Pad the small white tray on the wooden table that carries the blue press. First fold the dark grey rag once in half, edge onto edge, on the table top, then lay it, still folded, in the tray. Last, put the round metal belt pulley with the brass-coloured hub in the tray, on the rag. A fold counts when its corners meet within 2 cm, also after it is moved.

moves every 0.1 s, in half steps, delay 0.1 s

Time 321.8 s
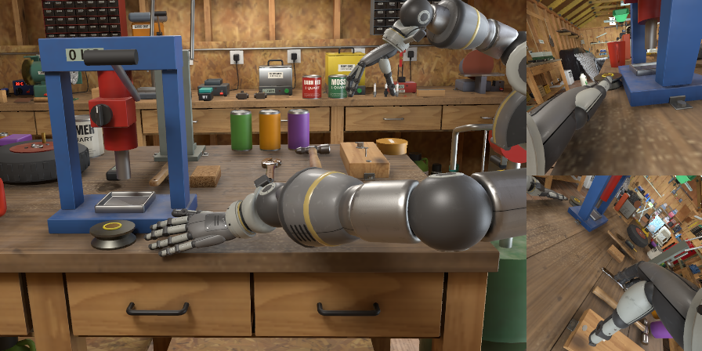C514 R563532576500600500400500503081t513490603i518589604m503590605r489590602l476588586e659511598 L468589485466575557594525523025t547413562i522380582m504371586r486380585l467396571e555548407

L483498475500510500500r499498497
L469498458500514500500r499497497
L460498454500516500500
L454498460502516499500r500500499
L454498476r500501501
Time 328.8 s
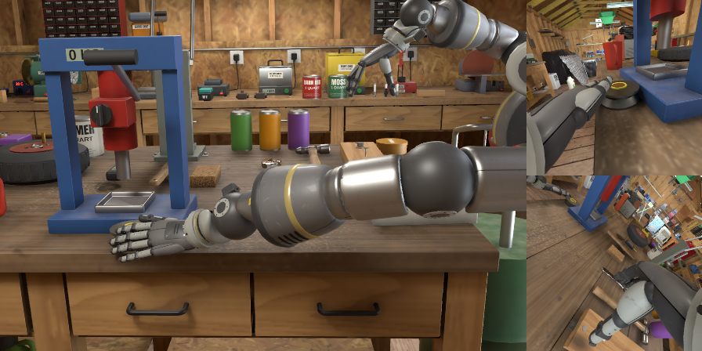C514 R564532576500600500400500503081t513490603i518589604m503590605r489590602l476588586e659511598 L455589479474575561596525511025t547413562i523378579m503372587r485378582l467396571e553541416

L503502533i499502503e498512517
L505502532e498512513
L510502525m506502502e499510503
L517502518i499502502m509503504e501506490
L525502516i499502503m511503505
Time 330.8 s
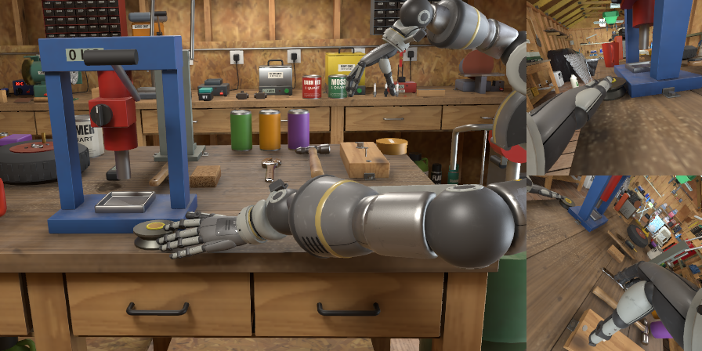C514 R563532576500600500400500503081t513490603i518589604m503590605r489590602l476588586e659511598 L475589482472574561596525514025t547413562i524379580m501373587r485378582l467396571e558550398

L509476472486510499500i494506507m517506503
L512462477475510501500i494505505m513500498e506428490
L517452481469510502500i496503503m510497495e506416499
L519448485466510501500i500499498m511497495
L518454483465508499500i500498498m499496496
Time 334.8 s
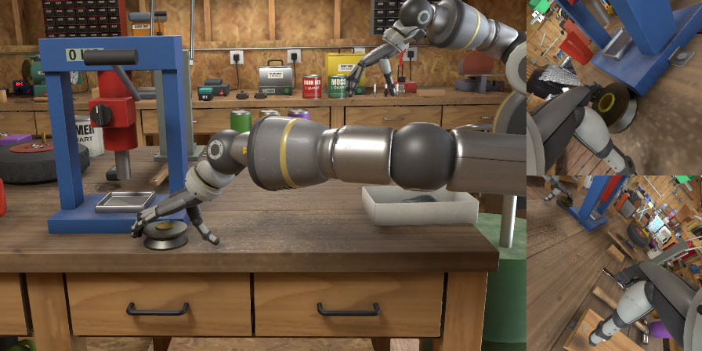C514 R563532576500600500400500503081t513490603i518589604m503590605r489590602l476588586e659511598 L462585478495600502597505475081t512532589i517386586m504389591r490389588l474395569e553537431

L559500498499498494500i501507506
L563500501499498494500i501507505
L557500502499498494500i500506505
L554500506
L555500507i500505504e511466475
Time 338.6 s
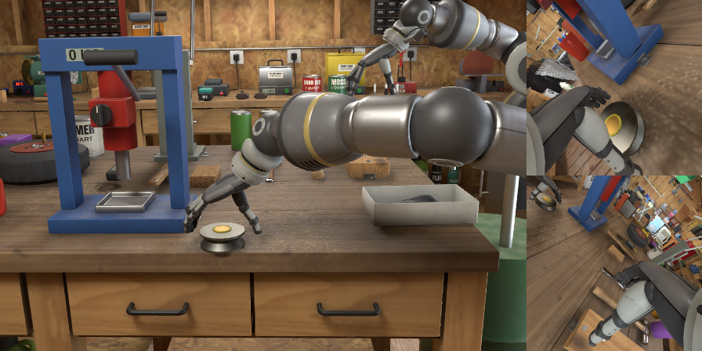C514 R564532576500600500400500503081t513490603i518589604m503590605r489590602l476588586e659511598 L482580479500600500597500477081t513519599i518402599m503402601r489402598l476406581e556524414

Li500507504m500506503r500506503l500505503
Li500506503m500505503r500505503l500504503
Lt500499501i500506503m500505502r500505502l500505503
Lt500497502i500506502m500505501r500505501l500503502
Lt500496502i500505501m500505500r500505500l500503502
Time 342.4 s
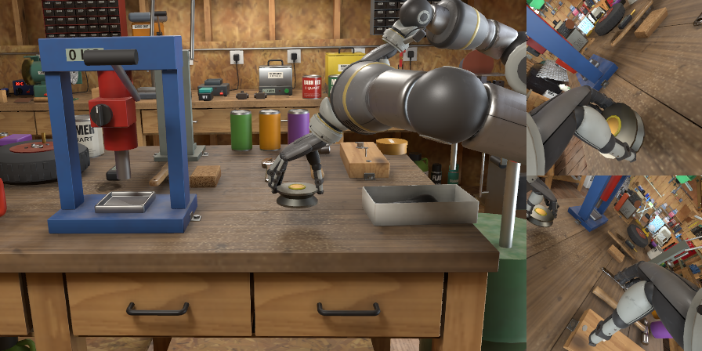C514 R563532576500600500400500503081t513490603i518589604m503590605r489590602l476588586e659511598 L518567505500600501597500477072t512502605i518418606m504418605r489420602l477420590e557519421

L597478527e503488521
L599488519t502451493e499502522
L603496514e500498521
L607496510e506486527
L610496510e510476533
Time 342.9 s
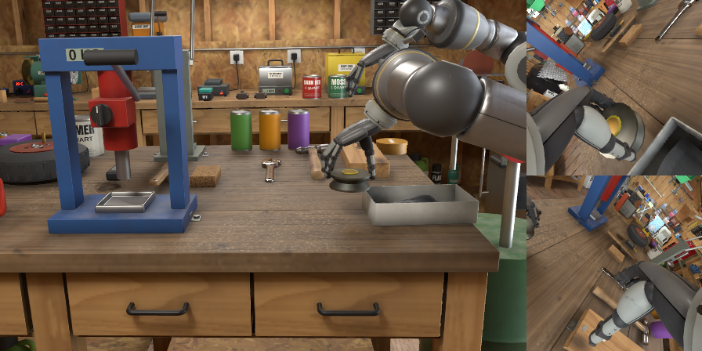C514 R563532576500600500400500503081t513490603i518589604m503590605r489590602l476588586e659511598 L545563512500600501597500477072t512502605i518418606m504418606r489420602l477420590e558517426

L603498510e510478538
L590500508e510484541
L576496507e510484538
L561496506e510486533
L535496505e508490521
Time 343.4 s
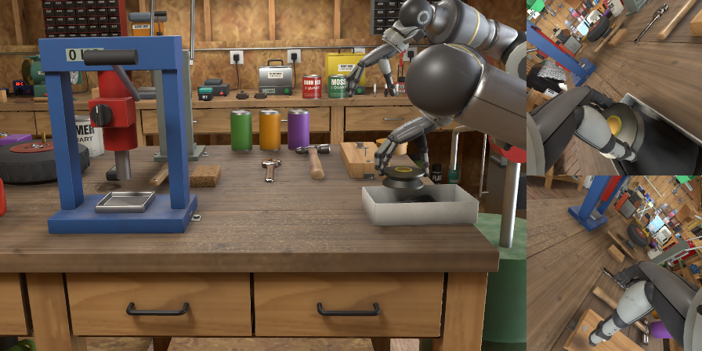C514 R563532576500600500400500503081t513490603i518589604m503590605r489590602l476588586e659511598 L570563514500600501597500477072t512502605i518418606m504418605r489420602l477420590e560512436

L512498500
hold
hold
L500514500
L502530499
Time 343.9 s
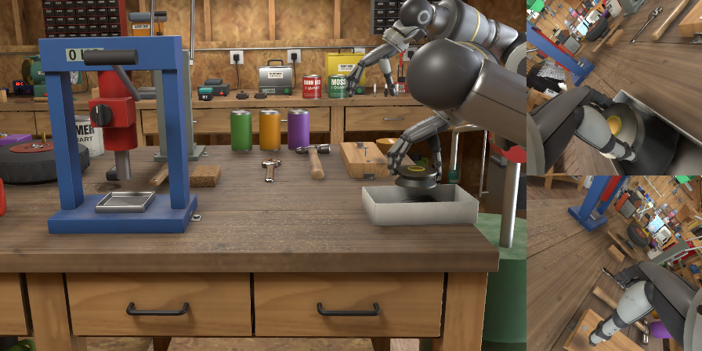C514 R563532576500600500400500503081t513490603i518589604m503590605r489590602l476588586e659511598 L575563514500600501597500477072t512502605i518418606m504418605r489420602l477420590e561511438

L501544497
L499546498t503451493i498525501m500518498r502511501
L502540499
L503528501
L500514500
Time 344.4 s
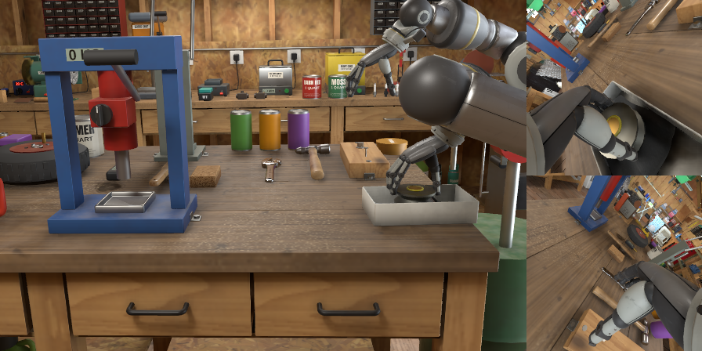C514 R563532576500600500400500503081t513490603i518589604m503590605r489590602l476588586e659511598 L575574514500600500597500477072t514502605i517418606m503418605r490420602l477420590e559516440

L500504500
hold
Lt499451493m501517499r502509500
L500502500t499462498i499518502m501513500r501507500
Lt499487501i500506501m500504500r500502500
Lt500501500i500499500m500499500r500499500
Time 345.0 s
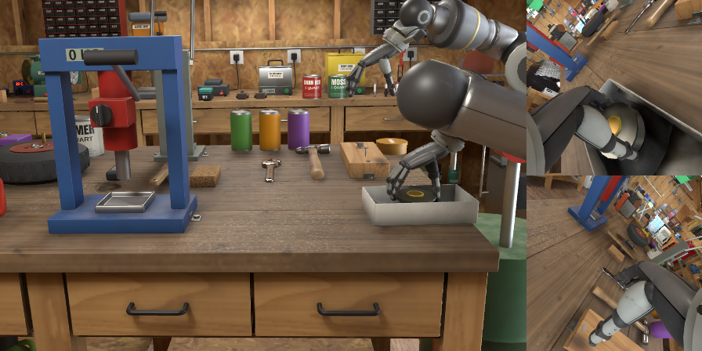C514 R563532576500600500400500503081t513490603i518589604m503590605r489590602l476588586e659511598 L575576514500600501597500477072t515503605i517418606m503419605r490420602l477420590e558518440

Ll500499500
Lm500499500r500499500l500498499
Lt500499500i500501500m500499500r500499500
Lt500501500i500499500m500497500r500497500l500497499
Lt500506498i500493497m500492499r500491500l500493497
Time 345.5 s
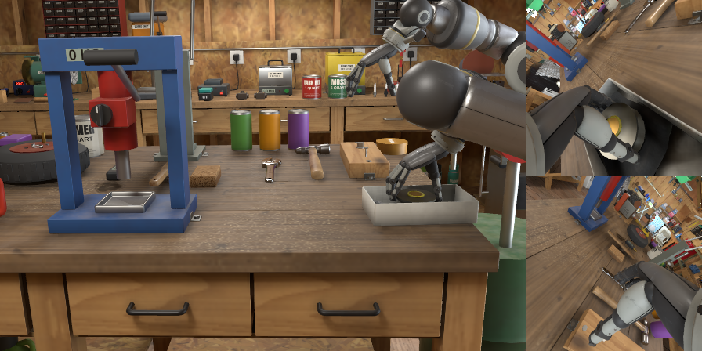C514 R564532576500600500400500503081t513490603i518589604m503590605r489590602l476588586e659511598 L575576514500600501597500477077t515506605i517416606m503417605r489419602l477420590e558518441

Lt499510496i500485493m500489498r500488497
Lt498508496i500484491m500492497r500490497l499491494
Li501492495l500494496
Lt499501499i500501499l500494496
Li500504502l500497498
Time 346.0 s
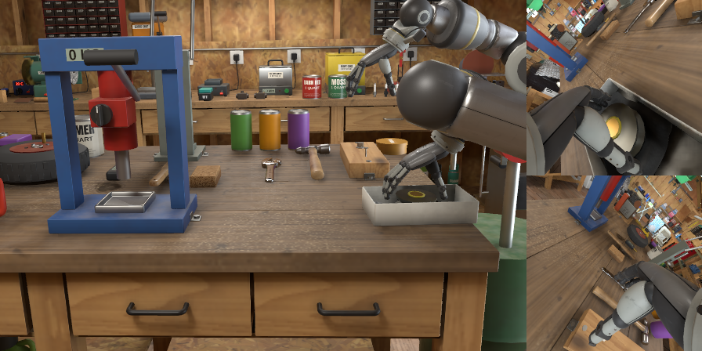C514 R563532576500600500400500503081t513490603i518589604m503590605r489590602l476588586e659511598 L575576514500600500597500477081t513515601i517402599m503406603r489406600l476411584e558518441

hold
Lt501500500
Lt500501500
L500496500t499500500
L500482500t499500500e505486497
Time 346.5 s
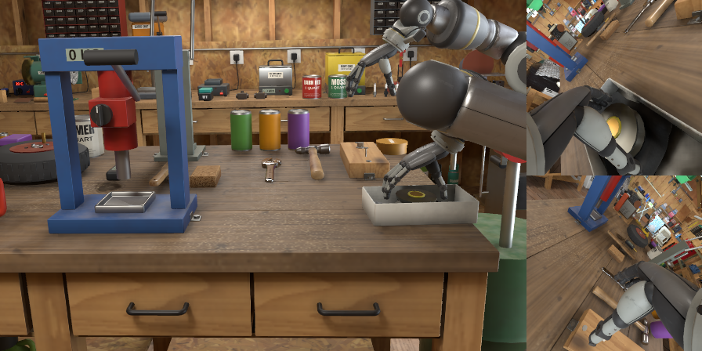C514 R564532576500600500400500503081t513490603i518589604m503590605r489590602l476588586e659511598 L575576514500600500597500477081t513516601i517406601m503406602r489405600l476408582e558518441

L500462500e509474492
L499442498
L496430493500502500500
L484428477500506500500
L472430459498512501500
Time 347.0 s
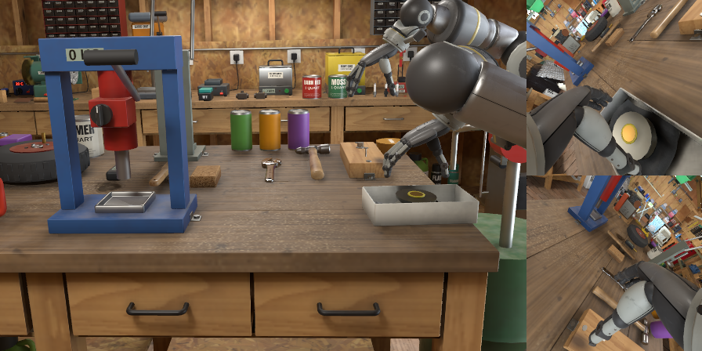C514 R563532576500600500400500503081t513490603i518589604m503590605r489590602l476588586e659511598 L574561512500600501597500475081t512515601i517406601m503406602r489405600l476408582e561511434

L461444440500516500500
L453458430500518500500e502504392
L449466428500518500500
L453466430500520500500
L458470434499518498500
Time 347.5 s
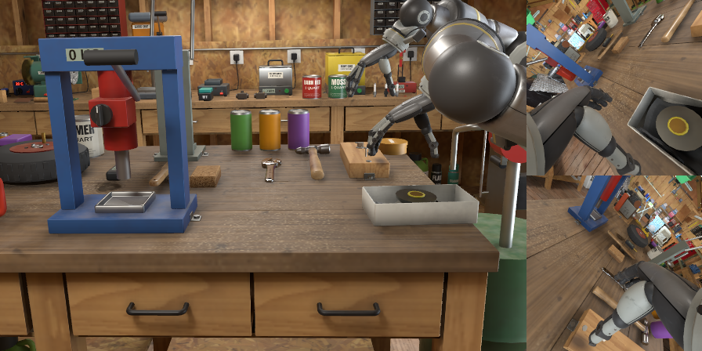C514 R563532576500600500400500503081t513490603i518589604m503590605r489590602l476588586e659511598 L563550496500600501592500461081t512515601i517406601m503406602r489405600l476408582e561511413

L464476445500514500500
L479486468498508501500
L492494491
hold
hold
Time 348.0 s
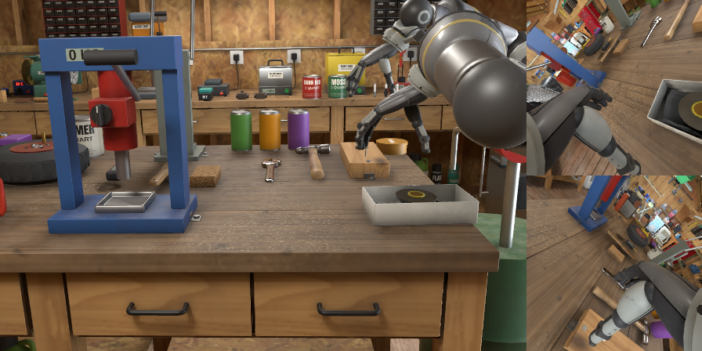C514 R564532576500600500400500503081t513490603i518589604m503590605r489590602l476588586e659511598 L557546487500600500588500453081t512515601i517406601m503406602r489405600l476408582e564515398

hold
hold
L501500502
L501500502
L501500502
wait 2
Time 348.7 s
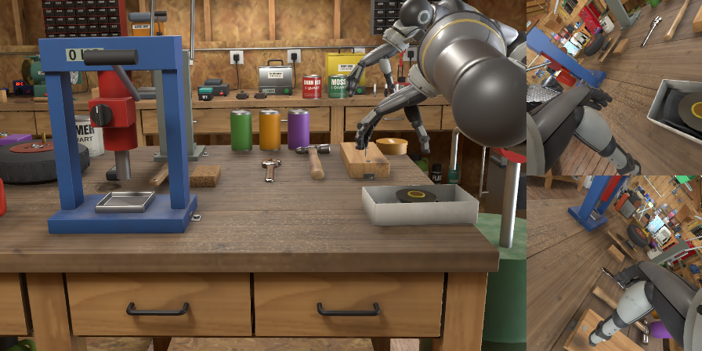C514 R564532576500600500400500503081t513490603i518589604m503590605r489590602l476588586e659511598 L557546487500600500588500453081t512515601i517406601m503406602r489405600l476408582e564515398

hold
hold
hold
hold
hold
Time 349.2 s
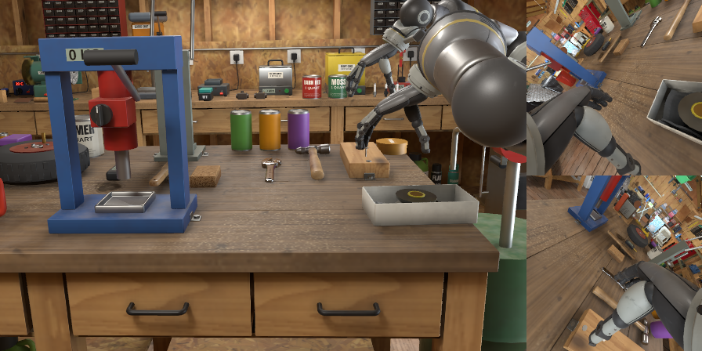C514 R564532576500600500400500503081t513490603i518589604m503590605r489590602l476588586e659511598 L557546487500600500588500453081t512515601i517406601m503406602r489405600l476408582e564515398

hold
hold
hold
hold
hold
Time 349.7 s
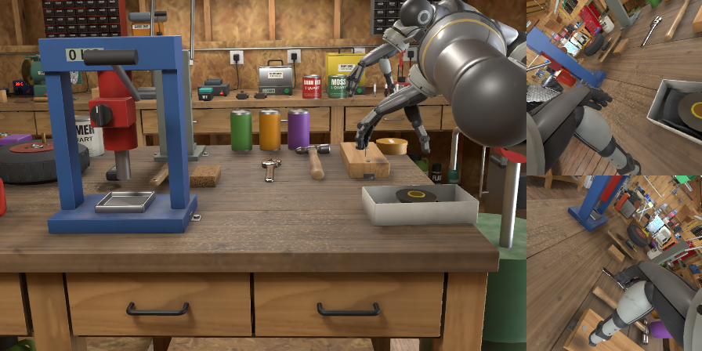C514 R564532576500600500400500503081t513490603i518589604m503590605r489590602l476588586e659511598 L557546487500600500588500453081t512515601i517406601m503406602r489405600l476408582e564515398

done
